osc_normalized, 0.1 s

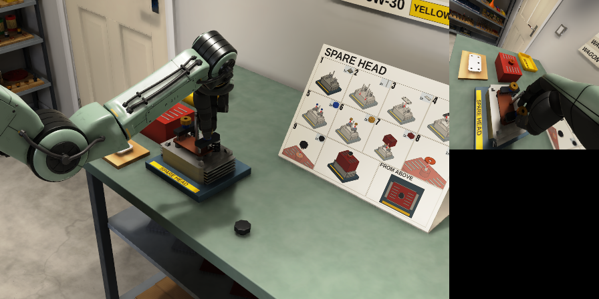R 734 126 142, 0 0 -100, 58 82 0, 18, tips 20 38 148, 31 75 150, 7 74 149, -13 51 68. Base. Camera 111 -810 785, 49 69 -53, 81 -58 0

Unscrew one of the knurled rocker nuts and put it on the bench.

[-0.002, 0.006, -0.004, 0.005, -0.001, -0.145, 0.71, 0.003, -0.007, -0.005, 0.000, 0.000, 0.000, 0.000, 0.013, 0.001, 0.000, 0.000, 0.000, 0.000, 0.000, 0.000]
